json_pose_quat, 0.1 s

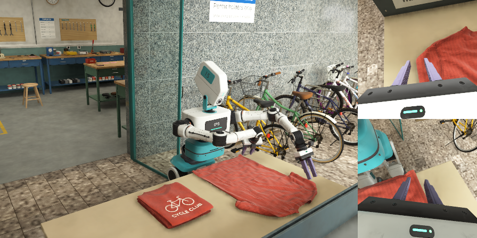R 255 211 853, -50 29 -82, 50 87 1, 48. L 725 271 855, 53 1 -85, 0 -100 0, 48. Base. Camera 1612 -1411 1741, -77 57 -30, 59 81 2
{"right": {"position": [0.255, 0.211, 0.853], "rotation": [0.291, -0.245, -0.921, -0.080], "gripper": 0.048}, "left": {"position": [0.725, 0.271, 0.855], "rotation": [0.003, -0.962, 0.000, -0.274], "gripper": 0.048}, "base": [0.000, 0.000, 0.000]}

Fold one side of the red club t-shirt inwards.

{"right": {"position": [0.255, 0.212, 0.842], "rotation": [0.290, -0.246, -0.921, -0.080]}, "left": {"position": [0.725, 0.269, 0.843]}}
